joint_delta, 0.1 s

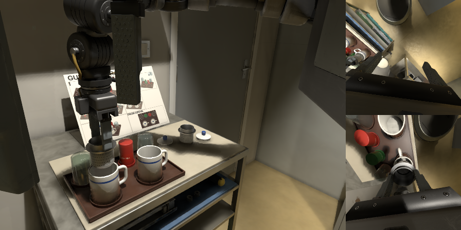R joints 97 4 -111 78 -71 11 111, 565 -65 188, 0 0 -100, -80 59 0, 55. L joints 138 37 -116 138 -65 29 -171, 372 240 389, 0 0 -100, 0 100 0, 110. Torso joints 870. Base. Camera 286 361 442, 22 -91 -36, -97 -24 2

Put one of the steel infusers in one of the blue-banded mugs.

R491498496492505495495488 L500500500500500500500500 B500500500
